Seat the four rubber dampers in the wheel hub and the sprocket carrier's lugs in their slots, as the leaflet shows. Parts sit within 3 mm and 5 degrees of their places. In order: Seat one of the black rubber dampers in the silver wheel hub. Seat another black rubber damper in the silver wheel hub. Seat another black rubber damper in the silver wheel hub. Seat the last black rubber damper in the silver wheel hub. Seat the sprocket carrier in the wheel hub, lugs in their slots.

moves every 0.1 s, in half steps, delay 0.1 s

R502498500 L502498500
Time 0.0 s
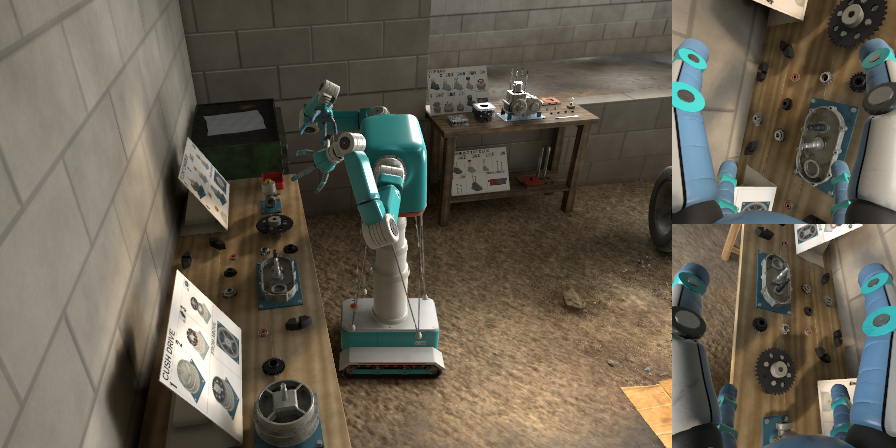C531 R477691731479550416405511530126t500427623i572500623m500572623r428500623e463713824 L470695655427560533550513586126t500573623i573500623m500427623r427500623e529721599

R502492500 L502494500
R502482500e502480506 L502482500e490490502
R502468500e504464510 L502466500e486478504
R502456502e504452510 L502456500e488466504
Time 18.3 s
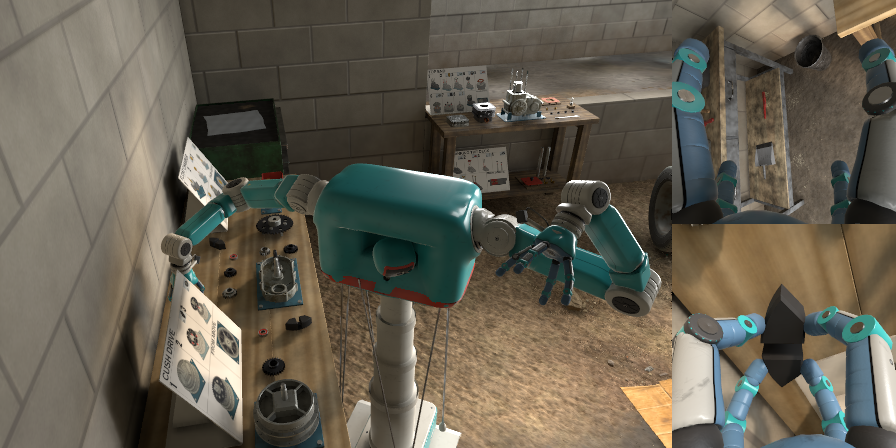C531 R377767580500600500549500413042t500473622i528500622m500528622r472500622e415703643 L592664459442560445440513579126t500573623i573500623m500427623r427500623e663692487

R569422518500494500500
R572426514500494498500
R578432495500492498500
R579440475500490498500
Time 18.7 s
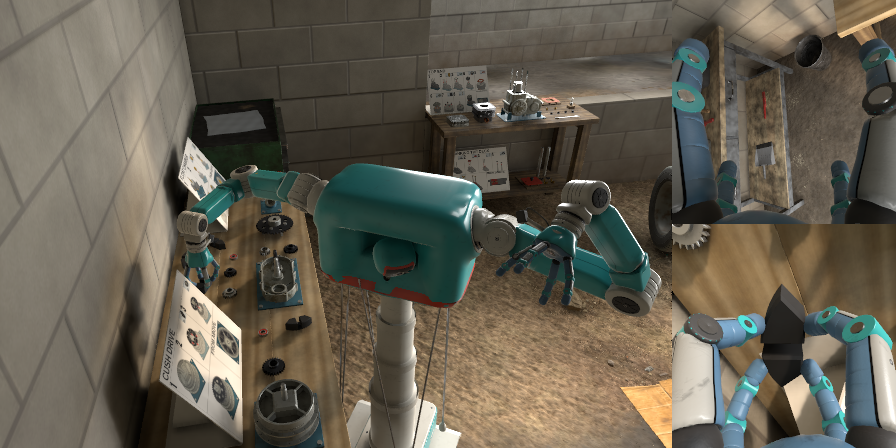C531 R390752584499600499552500415042t500473622i528500622m500528622r472500622e420699650 L593664459442560445440513579126t500573623i573500623m500427623r427500623e663692487

R574456450500490500500
R568472428498492500500
R557490414498492500500
R547500408498492500500e433466418
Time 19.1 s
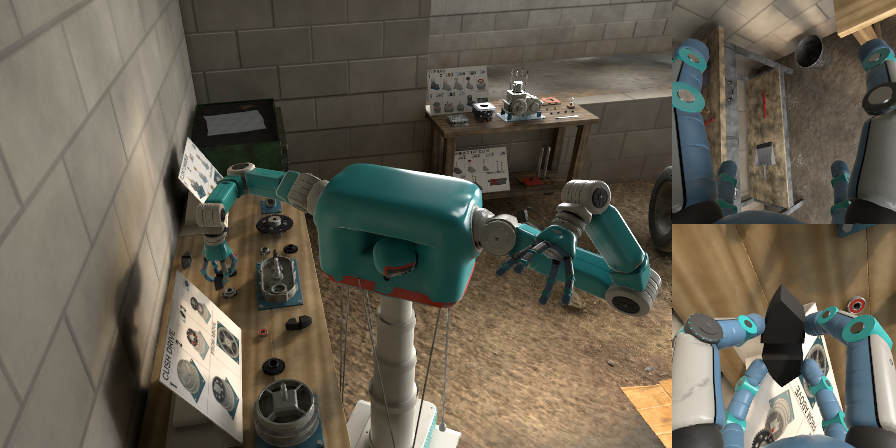C531 R407742573499600499558500419042t500473622i528500622m500528622r472500622e415695645 L593664459442560445440513579126t500573623i573500623m500427623r427500623e663692487

R537504413496492502500e441464414
R529506421496494502500e451460420
R528508427494494502500i490499497r511499497e459468421 Le500502500
R524506433494496500500e472506427
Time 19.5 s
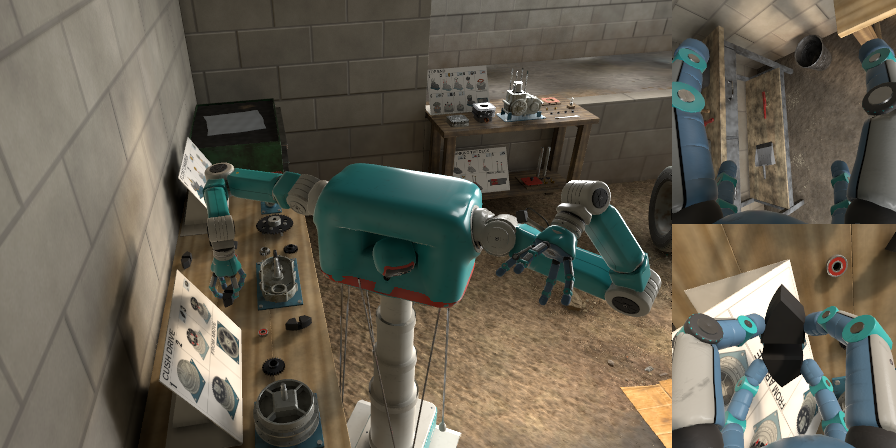C531 R416743555497600497563500422042t500473622i528500622m500528622r472500622e402686627 L592664459442560445440513579126t500573623i573500623m500427623r427500623e663692487

R522504435494496500500i490499497r511499497e478550433
R528506427492494502500i490499497r511499497e482576427
R535504415488492504500i490499497r511499497e489580408
R539502405486492504500i490499497r511499496
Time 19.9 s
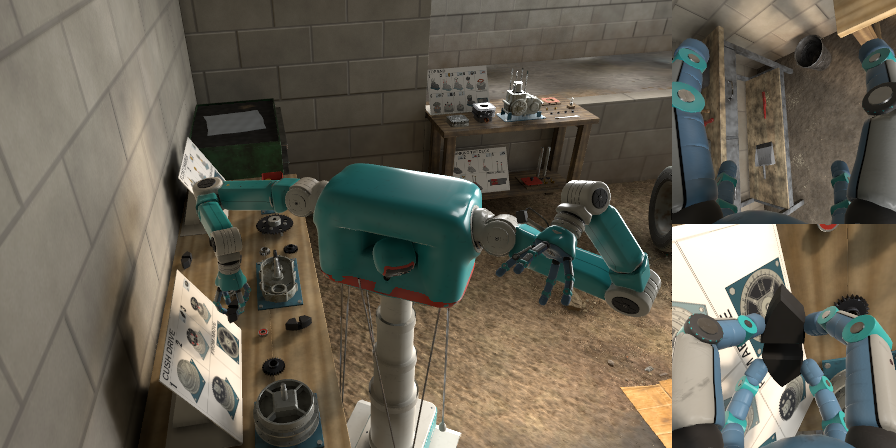C531 R422745539496600493566497425042t500473622i528500622m500528622r472500623e397695610 L592664459442560445440513579126t500573623i573500623m500427623r427500623e663693487

R541502405484492505500i490498497r511498496
R543500407480492507500i490498497r511498496
R543496407478492507500i490498497m499490497r511498496
R543494407482492505500i490498497m499490497r511498496
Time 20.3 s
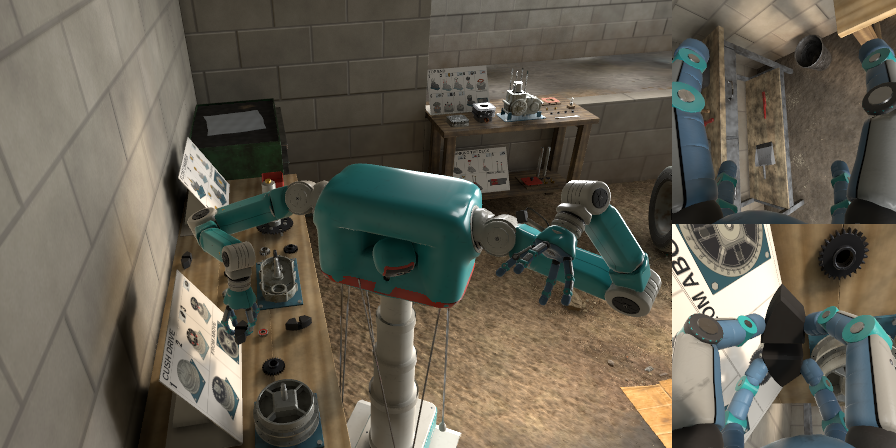C531 R431746518493598481571491430042t500473622i528500622m500528622r472500622e397708589 L592664458442560445440513579126t500573623i573500623m500427623r427500623e663692487

R543492405486492504500i490498497m499490497r511498496
R541486405494492502500i490498497m499490497r511498496
R541480405504490500500i490498497m499490497r511498496
R537476411514490498500i490498497m499490497r511498496
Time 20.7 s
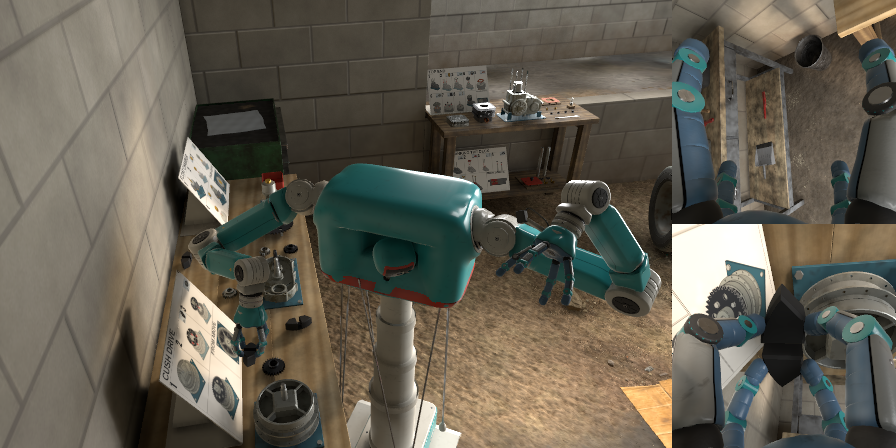C531 R441744494492595472576488436042t500473622i528500622m500528622r472500622e405714561 L592664458442560445440513579126t500573623i573500623m500427623r427500623e663692487

R529472423526492493500i490498497m499490497r511498496e533450395
R524478437530494491500i490498497m499490497r511498496e527434411
R518488447528496491500i490498497m499490497r511498496e530444427
R513504462522496491500i490498497m499490497r511498496e528470449
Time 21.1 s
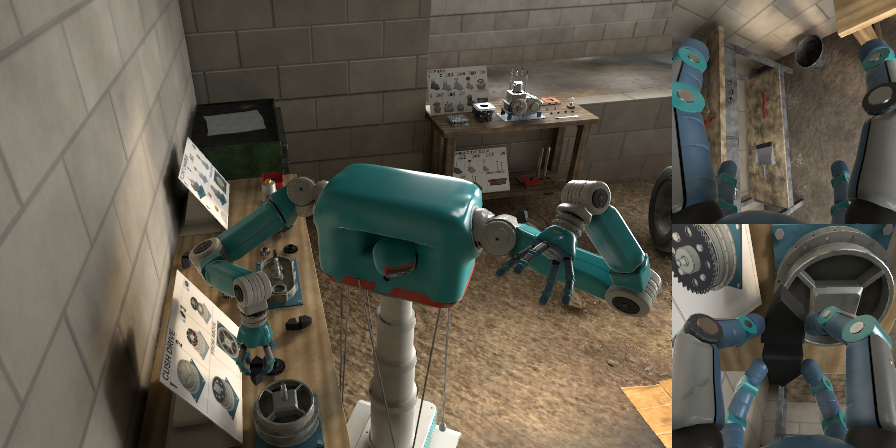C531 R448740479496599488579496439042t500473622i528500622m500528622r472500622e410705545 L592664458442560445440513579126t500573623i573500623m500427623r427500623e663692487

R509518476512498494500i490498497m499490497r511498496e521494471
R506522490506498498500i490498497m499490497r511498496
Ri490498497m499490497r511498496
Ri490498497m499490497r511498496
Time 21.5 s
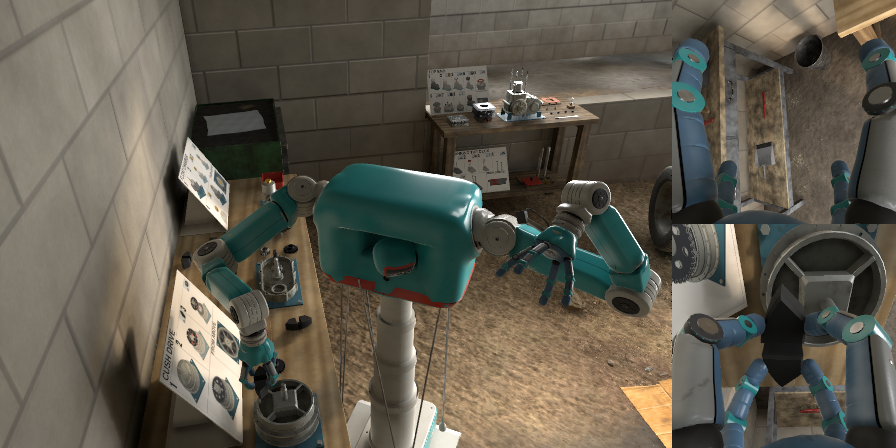C531 R450744473500600500581500441042t500473622i528500622m500528622r472500622e415702537 L592664458442560445440513579126t500573623i573500623m500427623r427500623e663692487

Rt500508497i490498497m499490497r511498496
Ri490498497m499490497r511498496
R500498500i490498497m499490497r511498496
R500500502i490498497m499490497r511498496
R502514504i490498497m499490497r511498496
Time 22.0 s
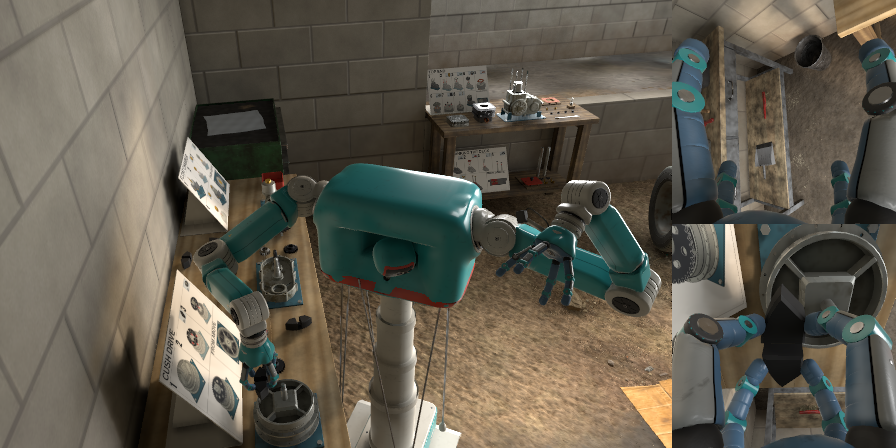C531 R450744473500600500581500441041t500473622i528500622m500528622r472500622e415702537 L592664458442560445440513579126t500573623i573500623m500427623r427500623e663692487

R504530504i490498497m499490497r511498496
R504540504i490498497m499490497r511498496
R504544504i490498497m499490497r511498496
R502536502i490498497r511498496
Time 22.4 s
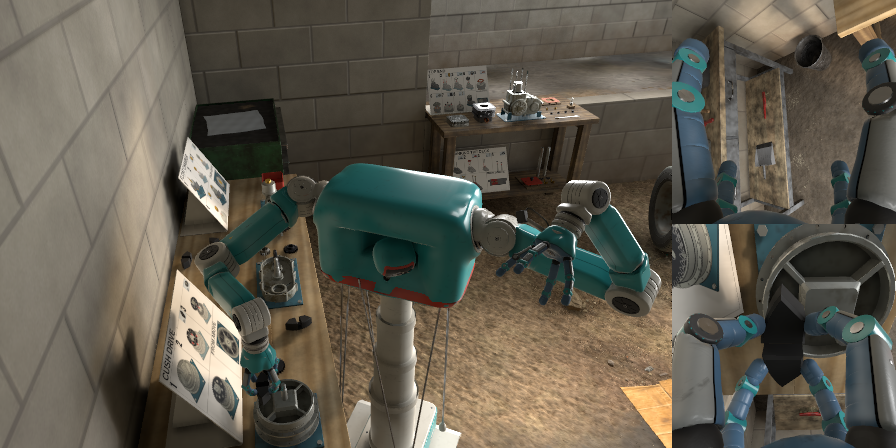C531 R450751474500600500581500441042t500473622i528500622m500528622r472500622e416706538 L592664458442560445440513579126t500573623i573500623m500427623r427500623e663692487

R500524502i490498497r511498496
R502510502i490498497r511498496
Ri490498497r511498496
Ri490498497r511498496
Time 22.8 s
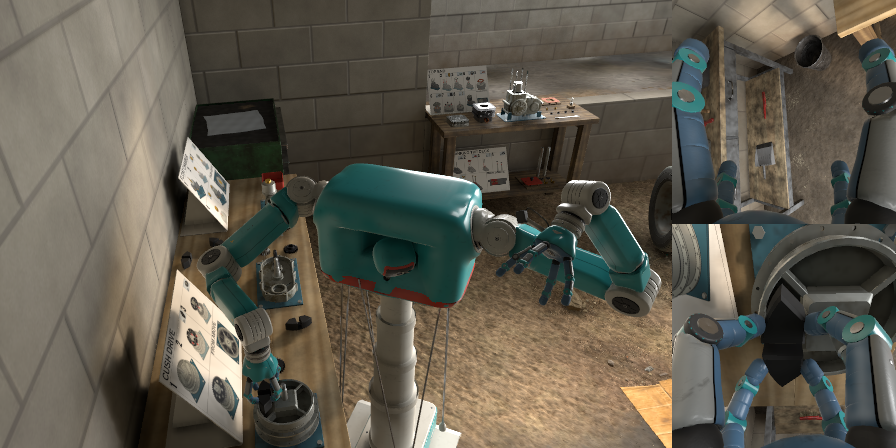C531 R451756474500600500581500441042t500473622i528500622m500528622r472500622e416708539 L592664458442560445440513579126t500573623i573500623m500427623r427500623e663692487

Ri490497497r511498496
Ri490497497r511497496
Ri490497497r511497496
R500496502i490497497r511497496
Ri490497497r511497496
Ri490497497r511497496
Ri490497497r511497496
Ri490497497r511497496
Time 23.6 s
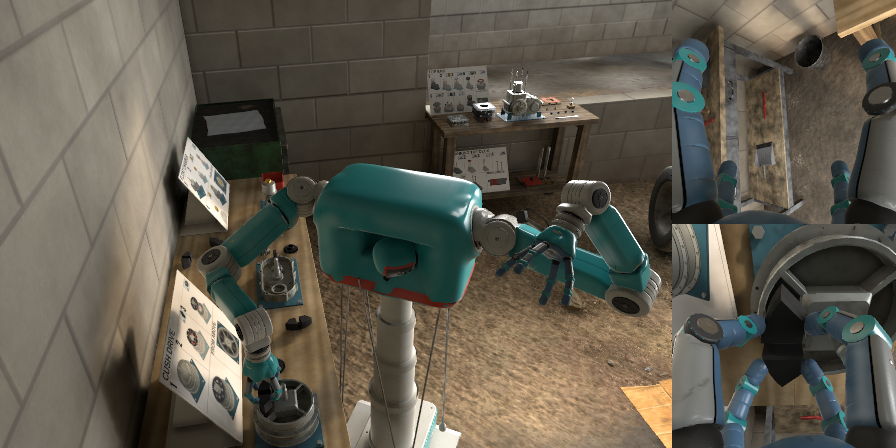C531 R451756474500600500581500441042t500473622i528500622m500528622r472500622e416708539 L592664458442560445440513579126t500573623i573500623m500427623r427500623e663692487

Ri490497497r511497496
R500500502502498500500i490497497r511497496
R500504502i490497497r511497496
R502508502500498502500i490497497r511497496
R502512502i490497497r511497496
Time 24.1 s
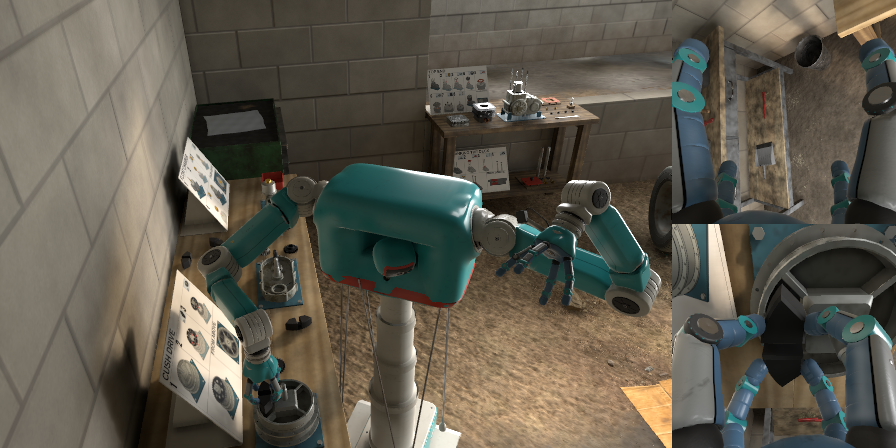C531 R451758474500600500581500442042t500473622i528500622m500528622r472500622e417708538 L592664458442560445440513579126t500573623i573500623m500427623r427500623e663692487

R502510502i490497497r511497496
R500508502i490497497r511497496
R500508502i490497497r511497496
R500508500i490497497r511497496
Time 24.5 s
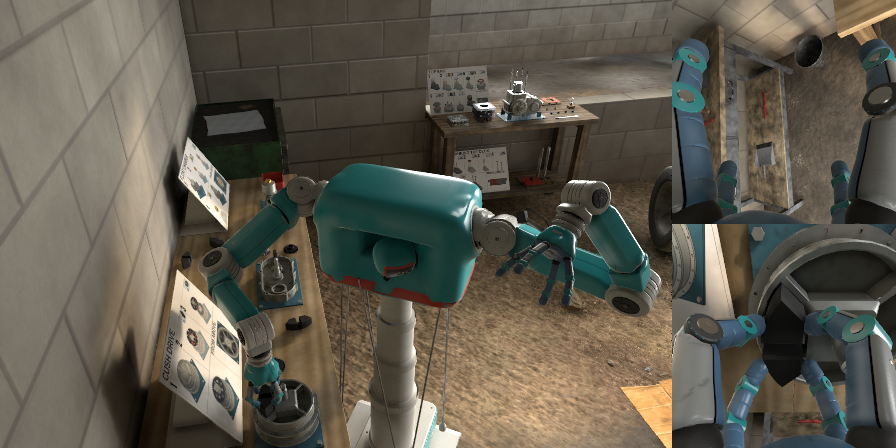C531 R451760474499600500582501442041t500473622i528500622m500528622r472500622e417709539 L592664458442560445440513579126t500573623i573500623m500427623r427500623e663692487

R500506502i490497497r511497496
Ri490497497r511497496
R500498502i490497497r511497496
Ri490497497r511497496
Ri490497497r511497496
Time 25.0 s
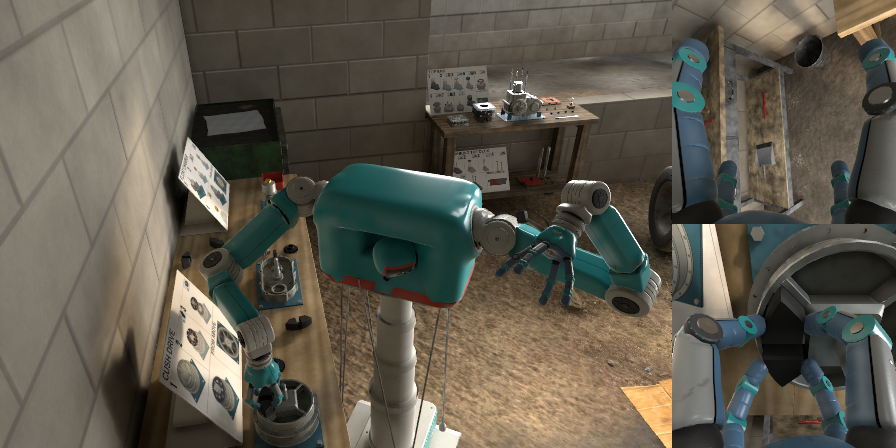C531 R451761474499600500582501442042t500473622i528500622m500528622r472500622e417710539 L592664458442560445440513579126t500573623i573500623m500427623r427500623e663692487

Rt500504499i495499499m500495499r506499499
Rt500500499i499500500m500499500r501500500
Rt500499500i501500500m500501500r499500500
Rt500498500i503500500m500503500r498500500
Rt500498500
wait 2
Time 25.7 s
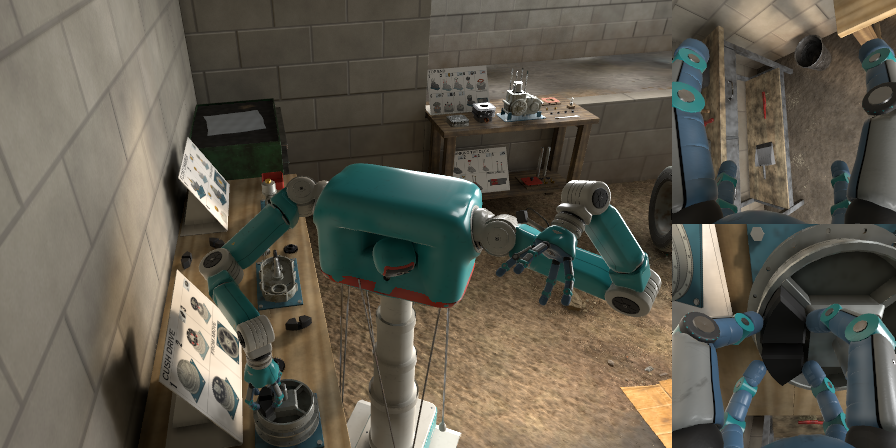C531 R451761474499600500582501442048t500470622i531500623m500531623r470500623e417710539 L592664458442560445440513579126t500573623i573500623m500427623r427500623e663692487

Rt500499500i501500500r498500500
R500492500t500498501m500501500
R500482498i501500500r498500500
R492480496500500498500
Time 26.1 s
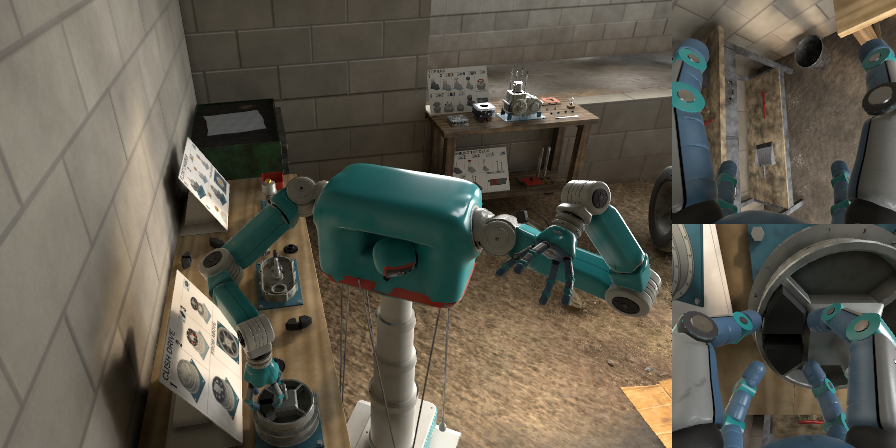C531 R451760474499600500582501442051t500468623i532500623m500532623r468500623e417709539 L592664458442560445440513579126t500573623i573500623m500427623r427500623e663692487

R478490497t500499500i501500500m500501500r499500500
R474502499
R484512501
R494516500
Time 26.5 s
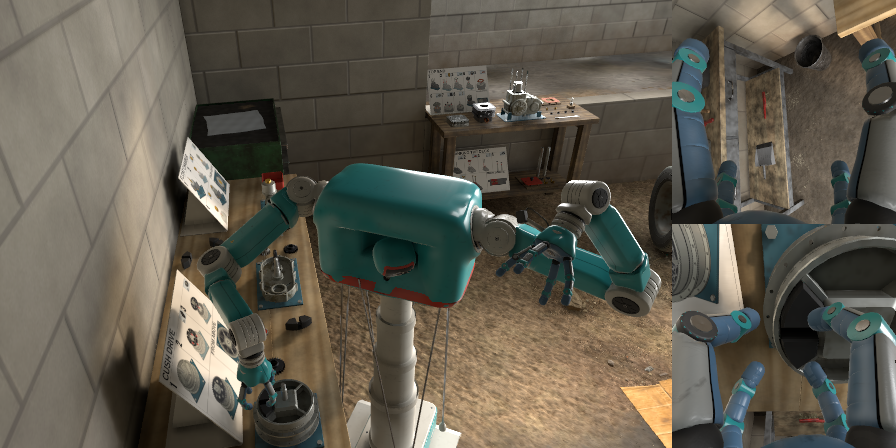C531 R446760473500600500581500442052t500467623i533500623m500533623r467500623e416709540 L592664458442560445440513579126t500573623i573500623m500427623r427500623e663692487

R500516500
R502510500
hold
hold
Ri501500501m500501501
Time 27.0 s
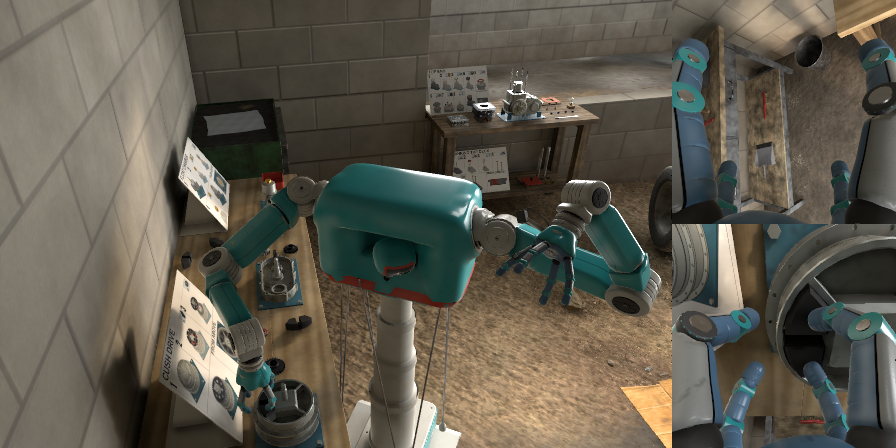C531 R446762473501600500582500442052t500467623i533500622m500533623r467500623e416710540 L593664459442560445440513579126t500573623i573500623m500427623r427500623e663692487

hold
R500490506498504502500
R498468510496508502500i501500501
R495448520492520502500t500495500i505500500m500505500r495500500
R491438536488536504500
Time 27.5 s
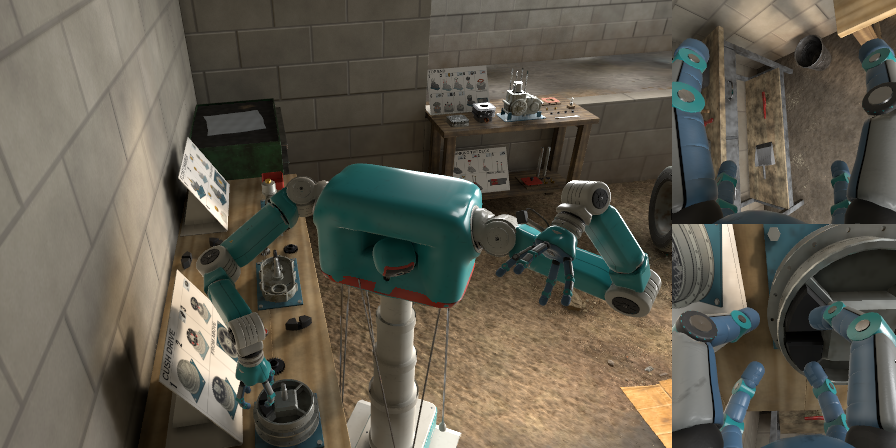C531 R446756475499600497577499436055t500466623i534500623m500534623r466500623e414708542 L592664458442560445440513579126t500573623i573500623m500427623r427500623e663692487

R488442548482548505500
R484450553480552503500
R482458555480554501500
R484462557478554499500r499500500
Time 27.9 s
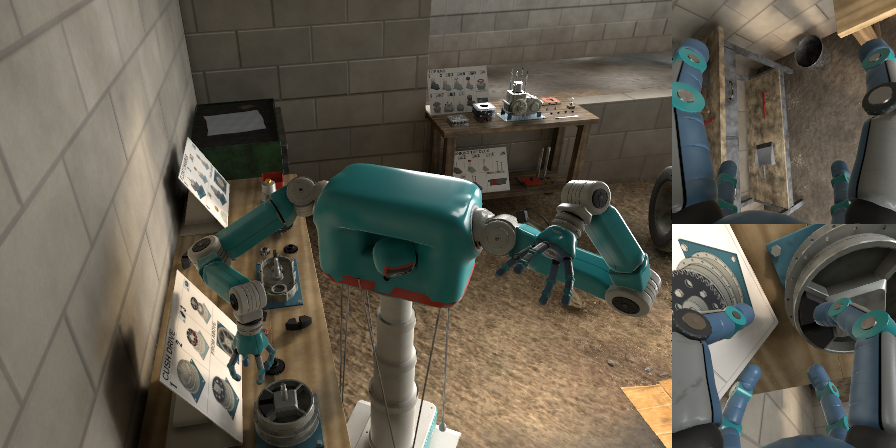C531 R442746484494599485552490415062t500462623i538500623m500538623r463500623e407707551 L592664458442560445440513579126t500573623i573500623m500427623r427500623e663692487

R482466559480554497500
R476468563482556495500
R472468569484556491500
R468468575488556488500
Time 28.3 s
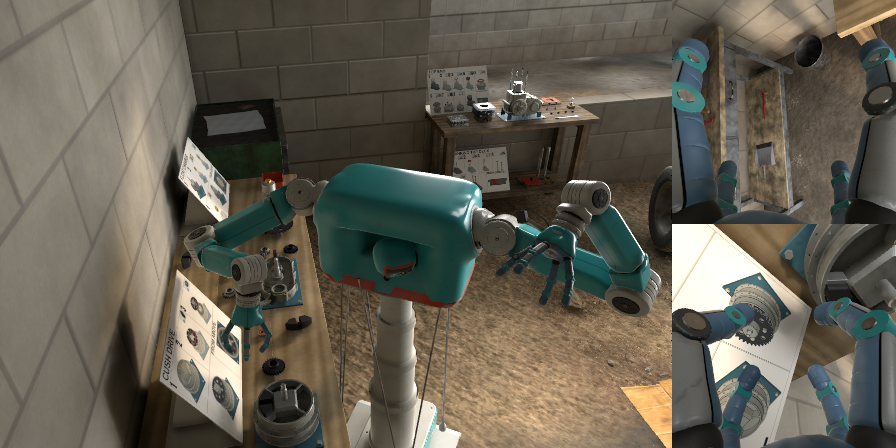C531 R436738499489595473507473404063t500462623i538500623m500538623r462500623e399707569 L592664458442560445440513579126t500573623i573500623m500427623r427500623e663692487

R465470579492556486500
R461472583494556486500
R459472587497556484500
R455472590501558484500
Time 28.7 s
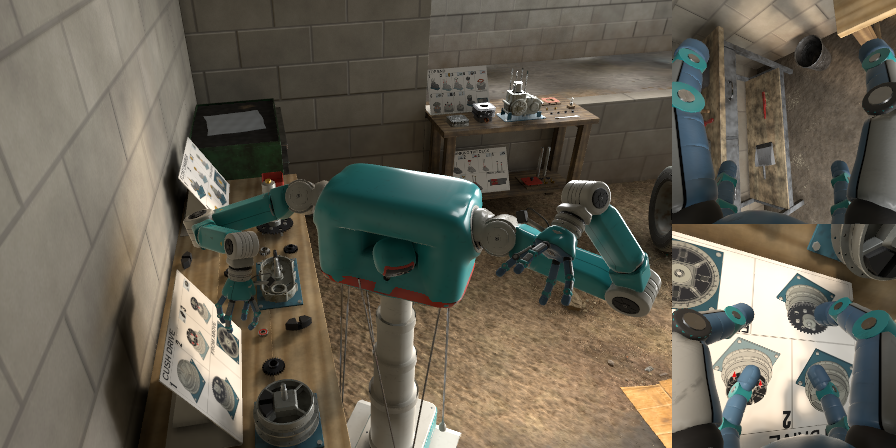C531 R429733514487595472469469410063t500462623i538500623m500538623r462500623e396704584 L592664458442560445440513579126t500573623i573500623m500427623r427500623e663692487

R451474592503556484500
R451476594506554486500
R453480592508552488500e519452603
R455484590508550490500e527500589
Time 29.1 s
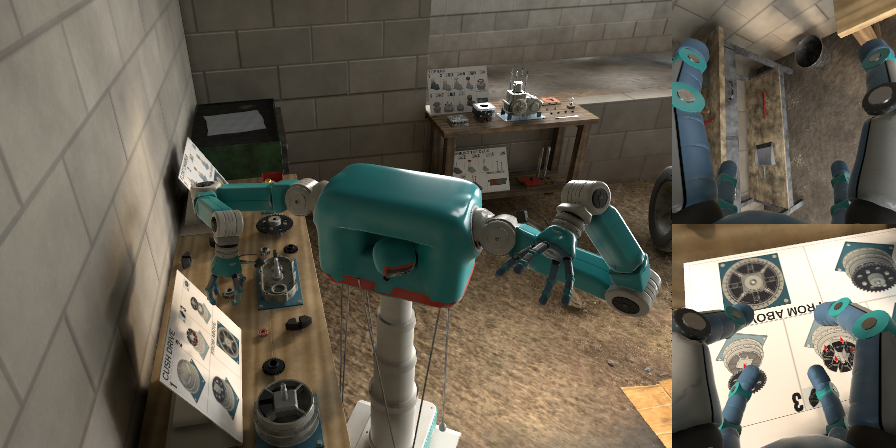C531 R418728535488597480431478431063t500462623i538500623m500538623r462500623e396692608 L592664459442560445440513579126t500573623i573500623m500427623r427500623e663692487

R453490592508550490500e535530579
R451498594508550492500e539522583
R453504596508548496500e545500589
R455510598508546498500e551490590
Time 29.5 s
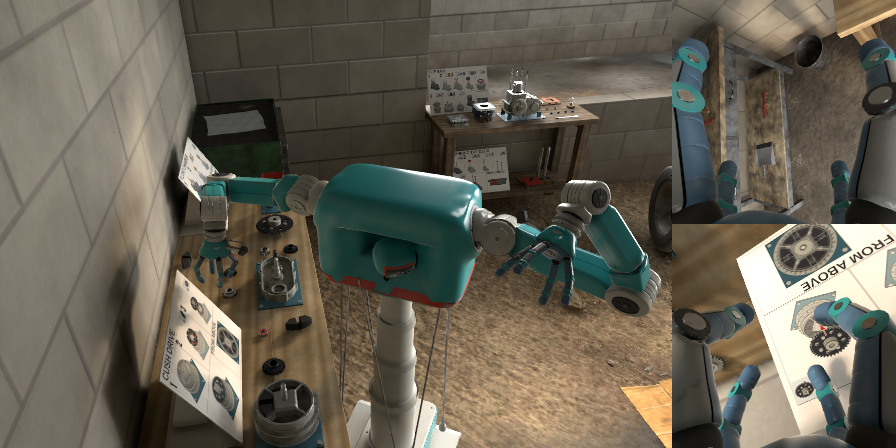C531 R407727556490599490409487462063t500462623i538500623m500538623r462500623e403694627 L592664458442560445440513579126t500573623i573500623m500427623r427500623e663692487

R455518600506546500500e557484584
R457524597506544500500e559494576
R459528597504540502500e564514570
R463536595502538504500
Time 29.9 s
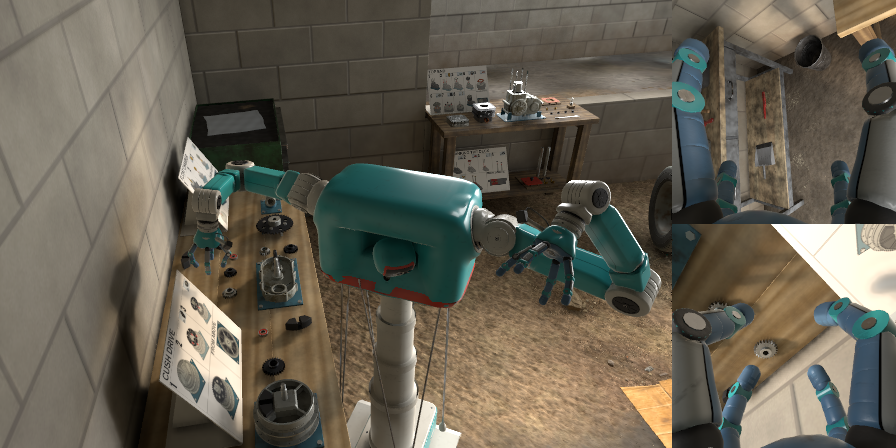C531 R397732577489599498401489494063t500462623i538500623m500538623r462500623e415692646 L592664459442560445440513579126t500573623i573500623m500427623r427500623e663692487

R465542595502536504500
R467544593502534506500e569544542
R467546591502532506500
R465548591500530504500
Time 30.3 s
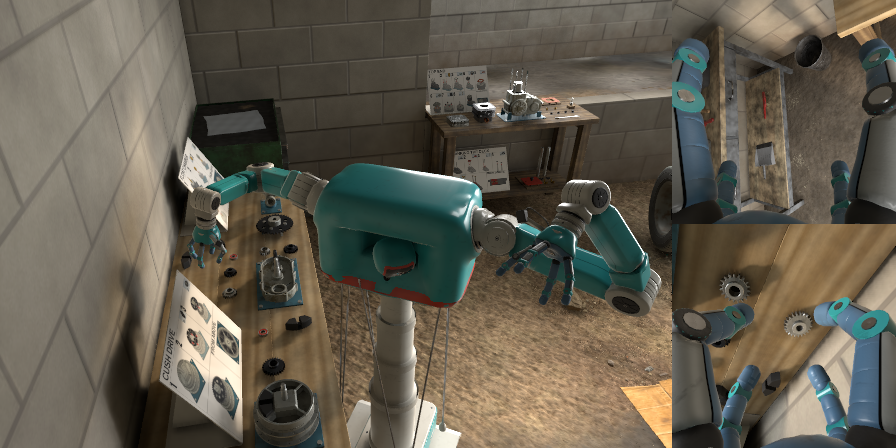C531 R390742598485599502403485521063t500462623i538500623m500538623r462500623e430700658 L593664459442560445440513579126t500573623i573500623m500427623r427500623e663692487

R465546591498528504500
R461544591498528504500
R457542591498528502500e536540503
R455540590498526500500e524542495
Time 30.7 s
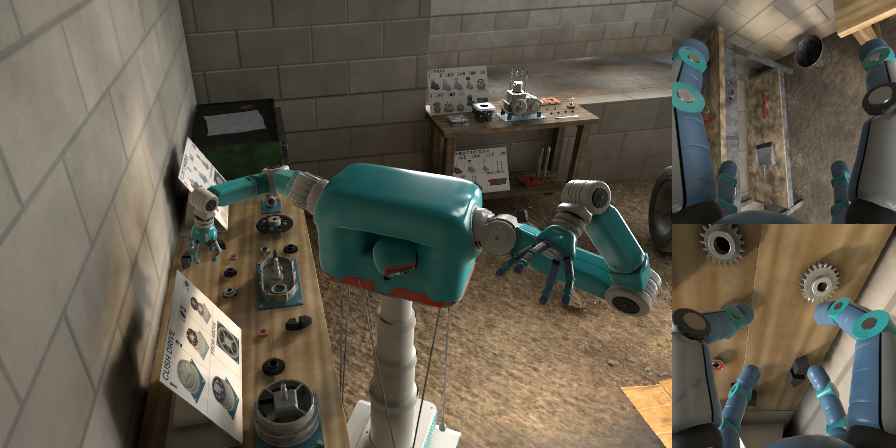C531 R382752619484599504411484542063t500462623i538500623m500538623r462500623e443706663 L593664459442560445440513579126t500573623i573500623m500427623r427500623e663692487

R451538590498524498500
R445534588496520496500
R441528586496518494500
R437524584496516490500
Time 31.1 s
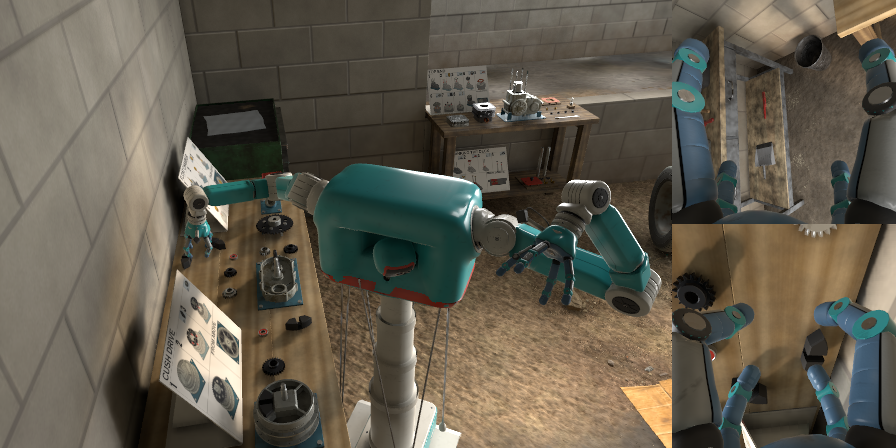C531 R371761638488599504419488557063t500462623i538500623m500538623r462500623e445712662 L593664459442560445440513579126t500573623i573500623m500427623r427500623e663692487

R435522578496512490500
R440518570496510490500
R450514558496510492500
R461510545498508494500
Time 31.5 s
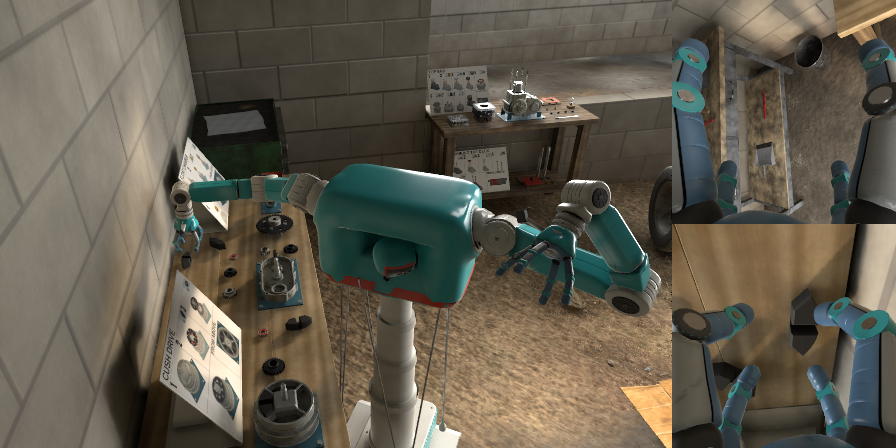C531 R357766655497600501424497564063t500462623i538500623m500538623r462500623e433710656 L593664459442560445440513579126t500573623i573500623m500427623r427500623e663692487

R475506529500504496500
R490500512
R498498504
hold
